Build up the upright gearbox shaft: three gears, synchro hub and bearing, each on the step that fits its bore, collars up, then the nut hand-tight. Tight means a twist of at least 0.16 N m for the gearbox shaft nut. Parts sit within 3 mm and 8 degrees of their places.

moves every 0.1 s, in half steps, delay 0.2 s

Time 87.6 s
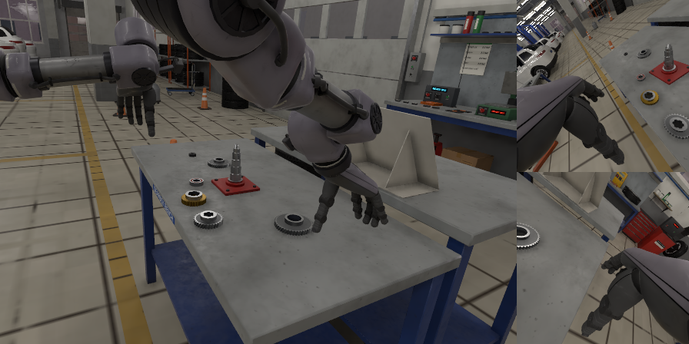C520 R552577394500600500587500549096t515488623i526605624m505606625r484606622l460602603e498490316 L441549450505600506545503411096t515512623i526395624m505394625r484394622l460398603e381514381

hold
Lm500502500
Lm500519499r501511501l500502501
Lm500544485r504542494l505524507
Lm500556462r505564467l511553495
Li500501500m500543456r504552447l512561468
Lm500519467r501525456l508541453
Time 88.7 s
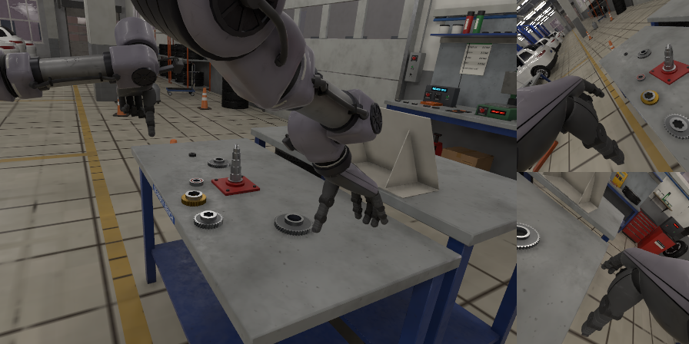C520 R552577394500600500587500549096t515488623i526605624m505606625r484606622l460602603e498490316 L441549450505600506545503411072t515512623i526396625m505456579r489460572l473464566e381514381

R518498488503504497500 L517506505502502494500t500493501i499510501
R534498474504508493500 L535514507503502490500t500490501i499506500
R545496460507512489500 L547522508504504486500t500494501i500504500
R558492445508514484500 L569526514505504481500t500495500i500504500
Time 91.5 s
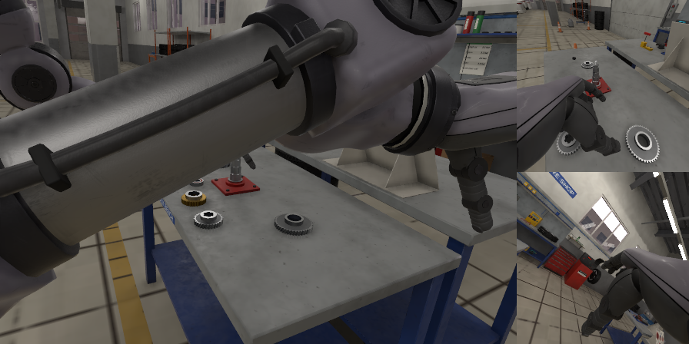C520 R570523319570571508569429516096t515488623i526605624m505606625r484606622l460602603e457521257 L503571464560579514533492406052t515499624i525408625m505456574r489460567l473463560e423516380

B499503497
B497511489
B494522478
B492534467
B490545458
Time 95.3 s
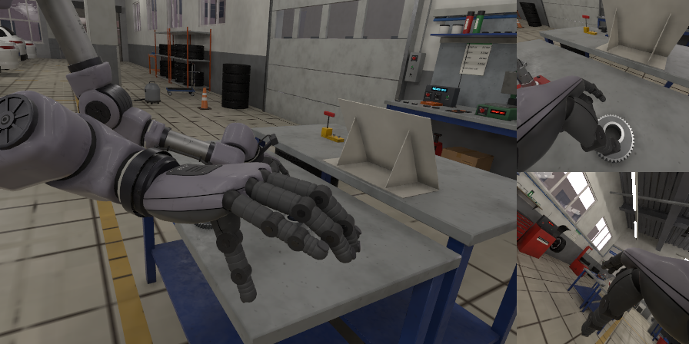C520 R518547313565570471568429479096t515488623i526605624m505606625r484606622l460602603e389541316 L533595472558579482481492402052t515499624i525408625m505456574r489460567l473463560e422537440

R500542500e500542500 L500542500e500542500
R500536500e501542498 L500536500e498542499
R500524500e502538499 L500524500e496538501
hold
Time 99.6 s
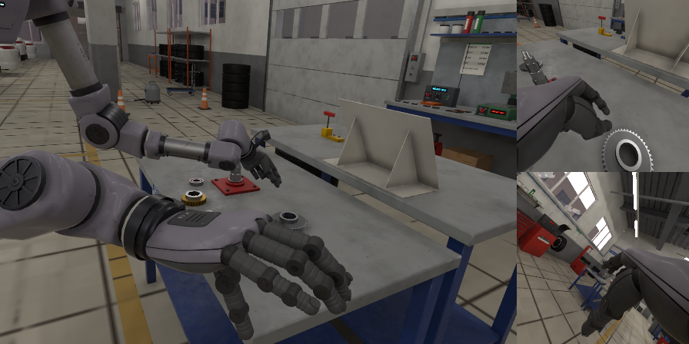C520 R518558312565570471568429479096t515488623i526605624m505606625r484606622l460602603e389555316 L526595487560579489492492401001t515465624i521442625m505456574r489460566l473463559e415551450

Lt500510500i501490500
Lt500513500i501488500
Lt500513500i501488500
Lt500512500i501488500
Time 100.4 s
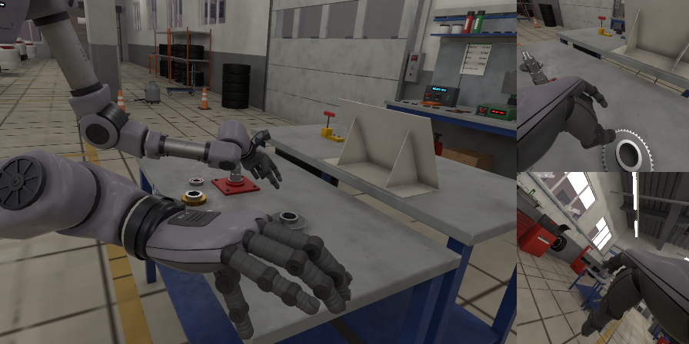C520 R518558313565570471568429479096t515488623i526605624m505606625r484606622l460602603e389555316 L526595487560579489492492401030t515484624i523422625m505456574r489460566l473463559e415551450

Lt500510500i501491500
Lt500506500
hold
hold
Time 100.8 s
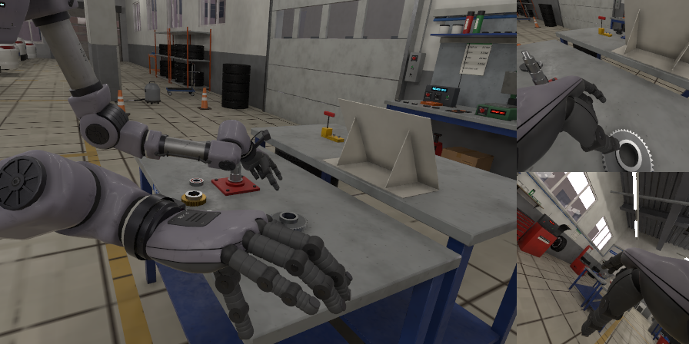C520 R518558313565570471568429479096t515488623i526605624m505606625r484606622l460602603e389555316 L526595487560579489492492401050t515498624i524409626m505456574r489460566l473463559e415551450

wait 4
L500508492500498500500
L501518482
L504532470500496500500
L504542462500492500500
L504542460500492500500
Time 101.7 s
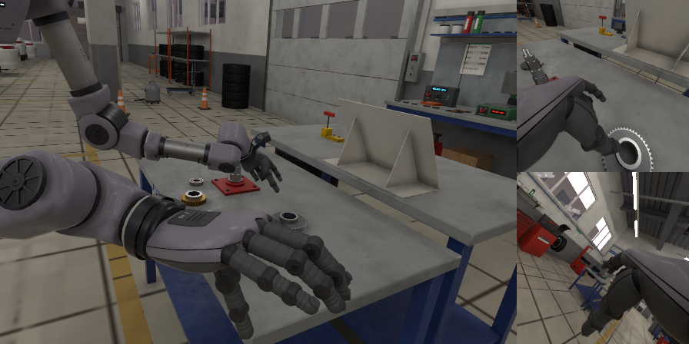C520 R518558313565570471568429479096t515488623i526605624m505606625r484606622l460602603e389555316 L526596485560579489492492401052t515499624i525408625m505456574r489460566l473463559e416551448

L503536466500494500500
L502526476
L502516484
L502508492
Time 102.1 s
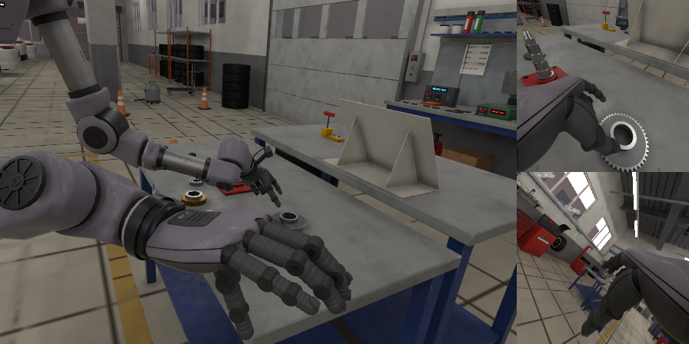C520 R518558312565570471567429479096t515488623i526605624m505606625r484606622l460602603e389555316 L527605478560580492497492400052t515499624i525408625m505456574r489460566l473463559e419551441

hold
hold
hold
L509500498t500496500i499504500
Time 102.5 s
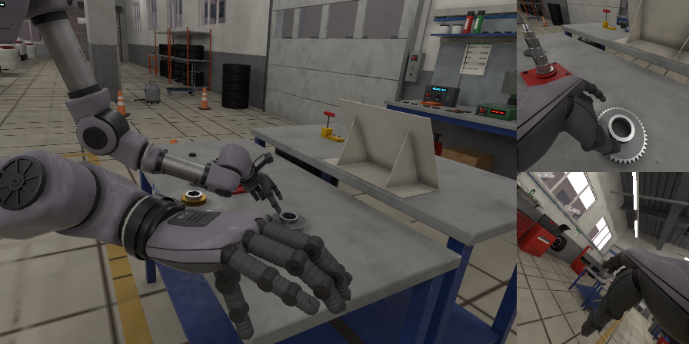C520 R518558312565570471567429479096t515488623i526605624m505606625r484606622l460602603e389555316 L527607475560579492498492400052t515499624i525408625m505456574r489460566l473463559e419551439

L518500494t500495500i499506500
L530504487t500495500
L533512486500498500500t500495500i499506500
L526522488t500495500i499506500
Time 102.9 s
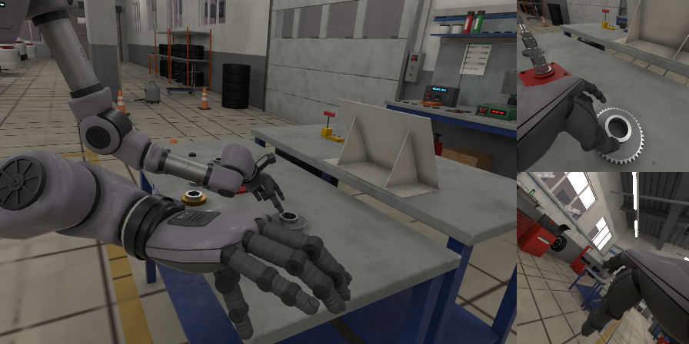C520 R518558313565570471568429479096t515488623i526605624m505606625r484606622l460602603e389555316 L529607475560579492498492400048t515497624i524412625m505456574r489460566l473463559e421551439

L514532493
L504534499t500496500i499505500
L500530500t500497500i499505500
L502520501501500498500t500497500i499505500
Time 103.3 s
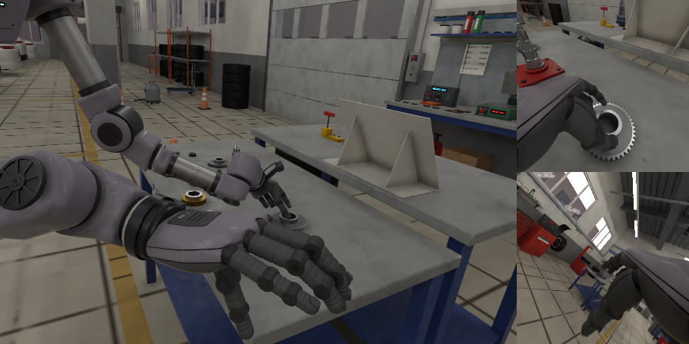C520 R518558312565570471567429479096t515488623i526605624m505606625r484606622l460602603e389555316 L534612473560579493499492400038t515491624i524419626m505456574r489460566l473463559e429548437

L500516500t500497500i500505500
Lt501489499i499511498m500500499r500500499l500500499
Lt501476497i498523495m500500497r500500497l500500498
Lt502465492i497532489l500500497
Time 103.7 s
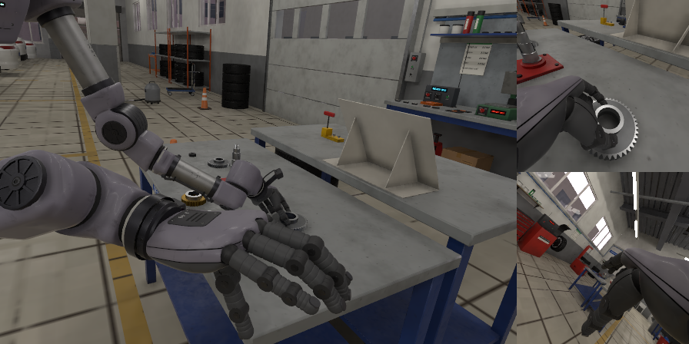C520 R518558313565570471567429479096t515488623i526605624m505606625r484606622l460602603e389555316 L535616473561579493498493400035t515490624i523423626m505456574r489460566l473463559e431547437

Li497532490m500500497r500500497
Lt502464491i497533489m500500497r500500497l500500498
Lt503464491m500500497l500500498
Lm500500497r500500497l500500498
hold
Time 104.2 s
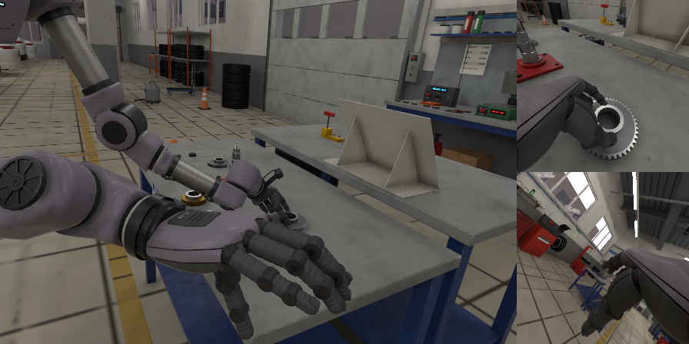C520 R518558313565570471568429479096t515488623i526605624m505606625r484606622l460602603e389555316 L535616473561579493499492400032t515487624i523424625m505456570r489460562l473463556e431547437

Li497534489m500500497r500499497l500499498
hold
L498502499
L498490501m500500497r500499498l500499498
L497476503
L493454513502500501500
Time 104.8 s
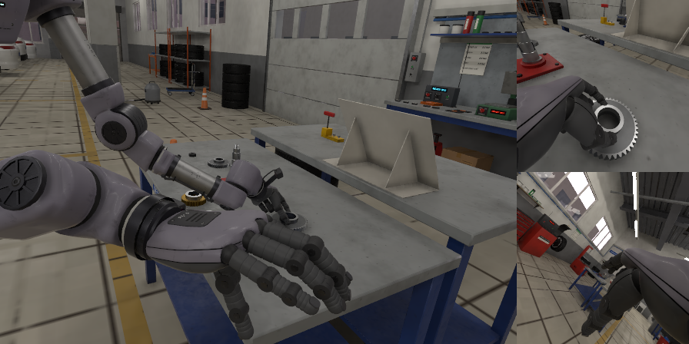C520 R518558313565570471568429479096t515488623i526605624m505606625r484606622l460602603e389555316 L535616473561579493499492400032t515487624i523424625m505456565r488459558l473462553e431547437

L487432526502498501500
L475424547502494499500t511466492i497534488m500499500r500499500l500499499
L462420560501494498500
L453424570501494498500
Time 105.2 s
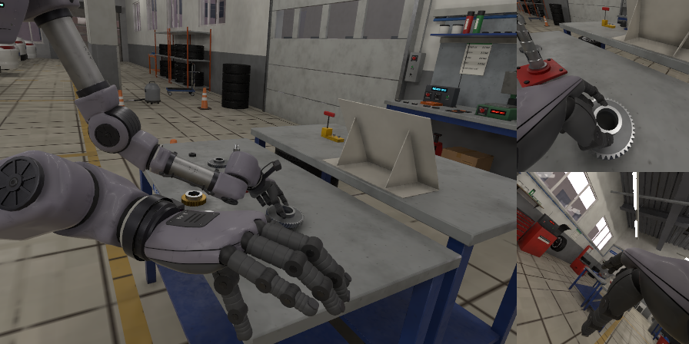C520 R518558312565570471568429479096t515488623i526605624m505606625r484606622l460602603e389555316 L532609475560580494500492400031t509486624i523424626m505456563r488458556l473461551e426549438

L452428574501494498500
L451430576500492500500
L452428574500492500500t510465491
L452428574500492500500
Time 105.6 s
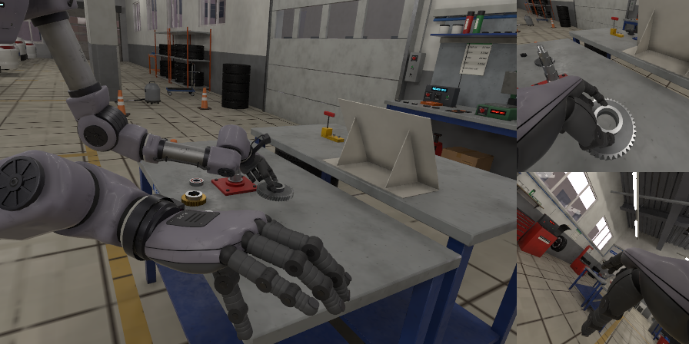C520 R518558312565570472568429479096t515488623i526605624m505606625r484606622l460602603e390555316 L523595488561579497504493400032t511486624i523424626m505455563r488457556l472460550e415551448

L452432574501494498500
L451432576502494499500
L449434578502492501500
L446440579500492500500
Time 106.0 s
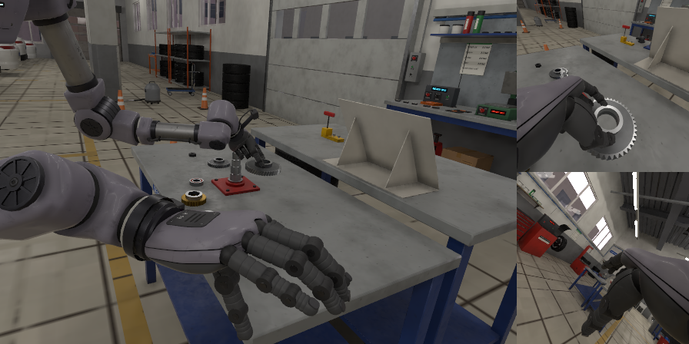C520 R518558312565570472568429479096t515488623i526605624m505606625r484606622l460602603e389555316 L512582504561579500510492401032t512487624i523424626m505455563r488457556l472460550e405547464

L446448581500494500500
L446462579500494500500t510465491
L450474574500494500500
L456486567500494500500
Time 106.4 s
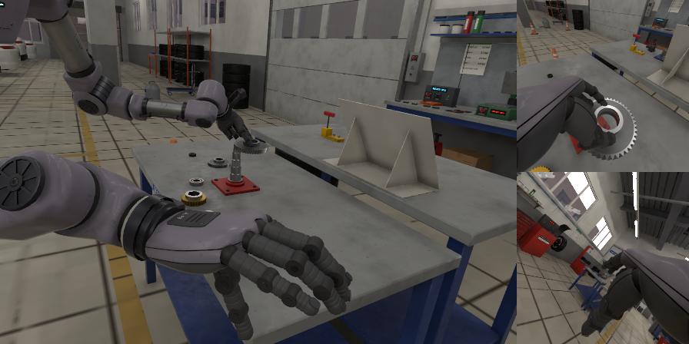C520 R518558312565570472568429479096t515488623i526605624m505606625r484606622l460602603e389555316 L503572518561579503514493401032t512487624i523424626m505455563r488457556l472460550e394535486

L463494556500496500500
L470502544500496500500
L476508535
L486510521
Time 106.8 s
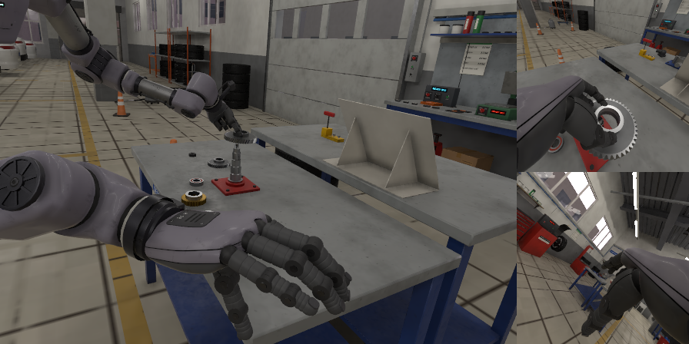C520 R518558312565570472568429479096t515488623i526605624m505606625r484606622l460602603e389555316 L492568533561579505518492402033t515487624i523424626m505455563r488457556l472460550e386516502

L496510509
hold
L502498501
hold
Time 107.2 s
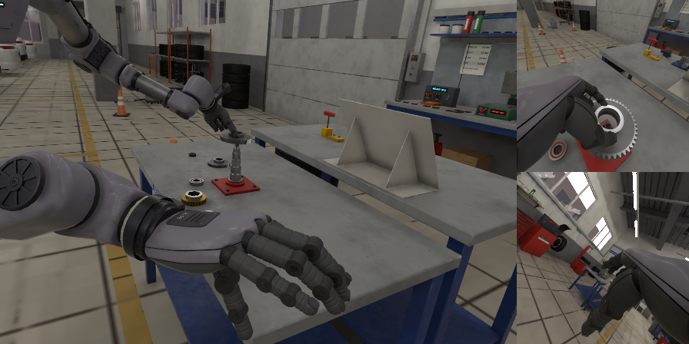C520 R518558312565570471568429479096t515488623i526605624m505606625r484606622l460602603e389555316 L488571538561579506519492402033t515487624i523424626m505455563r488457556l472460550e385512504

hold
hold
hold
L501494502
L503492505
